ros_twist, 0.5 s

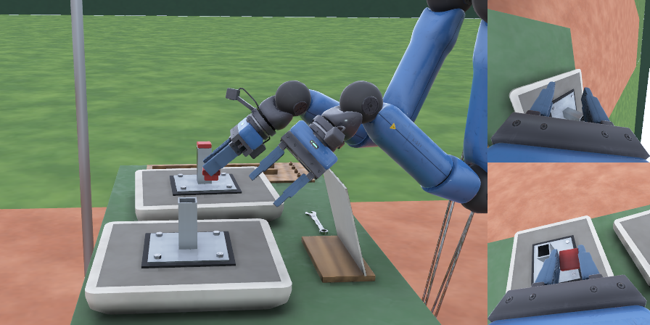R 625 121 231, 76 8 -64, 11 -99 1, 37. L 496 367 258, 72 26 -65, 70 -21 69, 52. Base. Camera 462 1482 587, 7 -97 -25, -100 -7 1

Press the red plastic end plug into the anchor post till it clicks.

right_twist: {linear: {x: 0.071, y: 0.137, z: -0.018}, angular: {x: -0.01, y: 0.01, z: 0.09}}
right_gripper: {position: 0.000}
left_twist: {linear: {x: 0.000, y: 0.000, z: 0.000}, angular: {x: 0.00, y: 0.00, z: 0.00}}
left_gripper: {position: 0.052}
cmd_vel: {linear: {x: 0.000, y: 0.000}, angular: {z: 0.000}}
